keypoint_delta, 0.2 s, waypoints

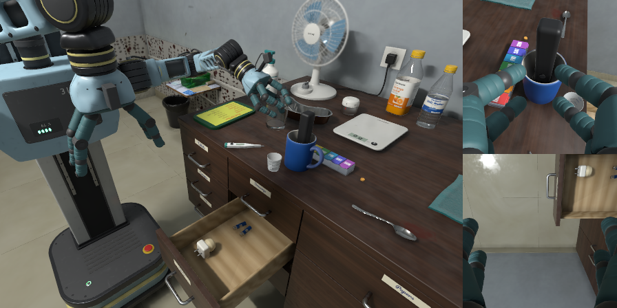R -193 245 381, 0 100 0, 77 0 63, 112, tips 19 -66 131, 19 66 131, -19 66 131, -19 -66 131. L 136 305 687, 66 50 -56, -63 -5 -78, 26, tips 18 21 130, 19 -21 130, -19 -22 130, -19 21 130. Camera 1222, 0 56 83, 100 0 0

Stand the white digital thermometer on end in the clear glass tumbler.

R500500500500500500500500500 L480503500503526523496529541t500502501i500497501m500498501r500502501
